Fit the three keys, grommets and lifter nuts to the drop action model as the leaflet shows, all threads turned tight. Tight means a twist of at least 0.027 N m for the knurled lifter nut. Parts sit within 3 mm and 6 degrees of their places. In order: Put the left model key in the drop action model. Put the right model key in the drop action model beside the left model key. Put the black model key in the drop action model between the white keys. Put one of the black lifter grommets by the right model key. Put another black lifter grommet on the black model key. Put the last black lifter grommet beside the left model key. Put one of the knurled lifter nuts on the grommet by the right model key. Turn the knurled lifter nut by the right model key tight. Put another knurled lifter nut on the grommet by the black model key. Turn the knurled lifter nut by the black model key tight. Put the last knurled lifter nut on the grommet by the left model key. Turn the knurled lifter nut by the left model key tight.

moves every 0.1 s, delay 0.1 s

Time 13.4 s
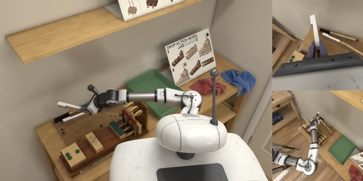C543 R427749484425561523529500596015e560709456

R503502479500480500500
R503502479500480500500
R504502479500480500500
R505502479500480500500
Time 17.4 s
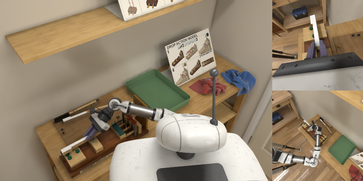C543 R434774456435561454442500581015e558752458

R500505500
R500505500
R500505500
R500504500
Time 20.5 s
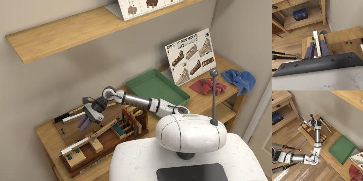C543 R427754455436563455443500582023e552739461

R496500500501501499500
hold
R500500500
hold
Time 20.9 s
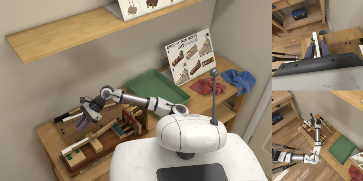C543 R426753455437564457443500582023e549737462

hold
B505497500
B513492500
B522487500
B531481499
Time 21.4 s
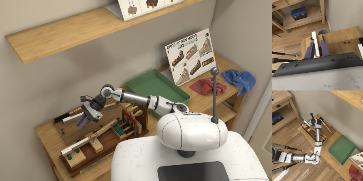C543 R427753458437564457443500582023e550737464

B540476499
B547472499
B552469499
B556466499
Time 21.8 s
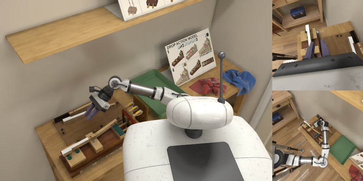C543 R435753473437564457443500582023e558737480

B560464499
B561463499
B561463499
B559464499
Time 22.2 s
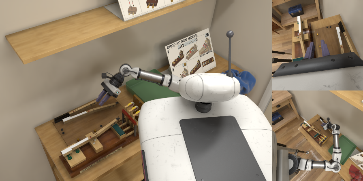C543 R449754503437564457444500583023e571737506

B556466499
B551469499
B546473500
B539477500
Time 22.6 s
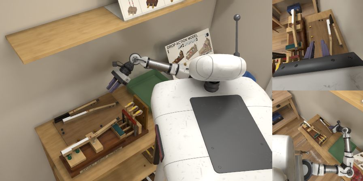C543 R461754527436564457444500583023e583737530

B530482500
B521487499
B512493499
hold
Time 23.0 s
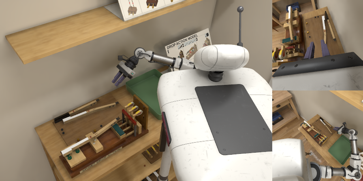C543 R467754539436564457444500583023e590737544

hold
hold
hold
hold
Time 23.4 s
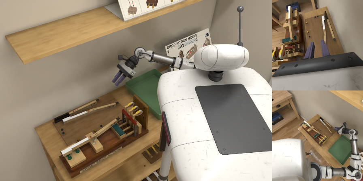C543 R467753539436564457444500583023e590737545

hold
hold
R493504497501500499500
R484508494501501498500
R473514489502502496500
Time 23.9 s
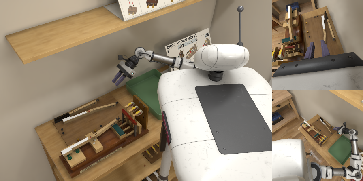C543 R466754539437565457444500583023e590736546

R465518486504502495500
R458521483504502494500
R454523482504503493500
R452524482505503493500
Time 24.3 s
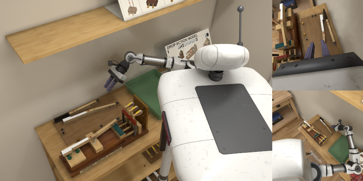C543 R452761534440570462446500584023e577733548

R452524482505503493500
R452523482505503493500
R453521482504503494500
R460519484504502495500
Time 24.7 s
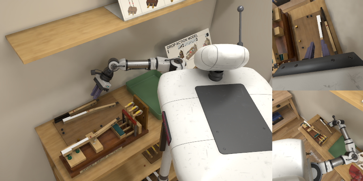C543 R432771527447578468449501586023e554728546

R469519487503502496500
R482522493502501497500
R492525497
R498524500
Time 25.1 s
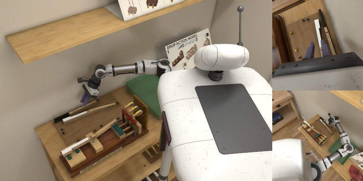C543 R419779521451583472451500587023e538728541

R499519500
R500512500
hold
hold
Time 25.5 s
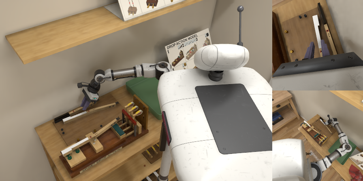C543 R418787521451583473451500587023e537732541

hold
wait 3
R501507501500500500503
R501514503
R502522503500499500500
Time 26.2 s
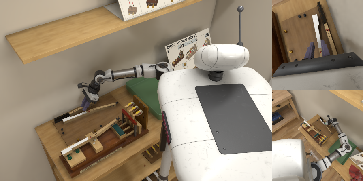C543 R418789522451583473451500587023e537733541

R501526503
R501524501
R500517500
R500508500
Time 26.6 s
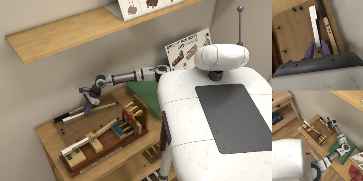C543 R419798523452583472451500587026e537738541

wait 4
R500500500500500500474
hold
hold
hold
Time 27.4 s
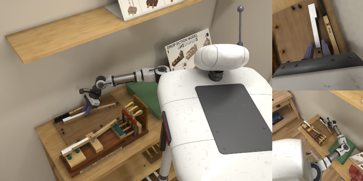C543 R419799523451583472451500587026e537739541

hold
hold
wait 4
R500492500
R500483500
